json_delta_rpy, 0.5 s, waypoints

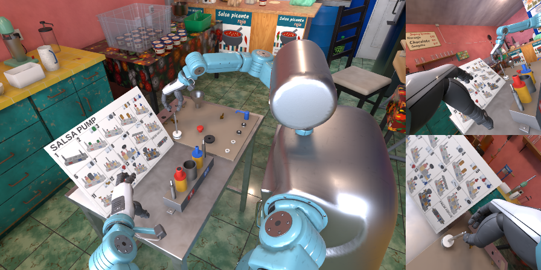R 601 -249 171, 0 0 -100, 99 15 0, 24, tips 15 27 124, 21 66 125, 4 67 125. L 488 193 176, 15 -62 -77, -64 53 -56, 96, tips 15 12 123, 21 -106 124, 4 -106 125. Base. Camera 153 509 730, 30 -71 -63, -93 -36 -3

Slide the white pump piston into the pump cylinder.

{"right": {"position": {"x": -0.1, "y": 0.6, "z": -47.5}, "thumb": {"thumb_x": 0.1, "thumb_y": 0.9, "thumb_z": 0.0}, "index": {"index_x": 0.0, "index_y": -0.9, "index_z": 0.0}, "middle": {"middle_x": 0.0, "middle_y": -0.9, "middle_z": 0.0}}, "base": {"forward": 0.0, "left": -0.1, "turn_left": 0.0}}
